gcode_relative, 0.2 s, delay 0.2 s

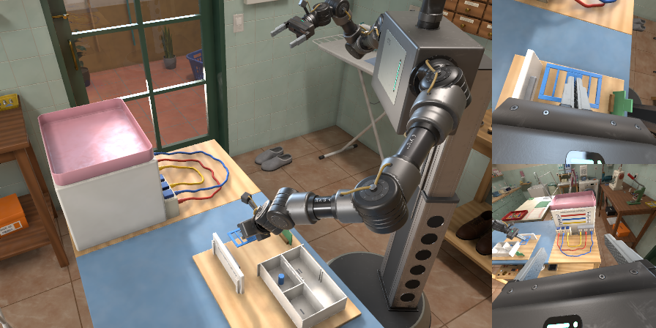R 451 -388 473, 78 55 -31, 60 -79 10, 110. L 572 315 107, 33 -55 -77, -86 -51 0, 3. Camera 547 1221 1010, 3 -81 -58, -100 -3 0

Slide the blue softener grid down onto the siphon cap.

T2 G91 G1 X-7.6 Y11.5 Z0.9 A-0.2 B0.1 C8.0 S0.0
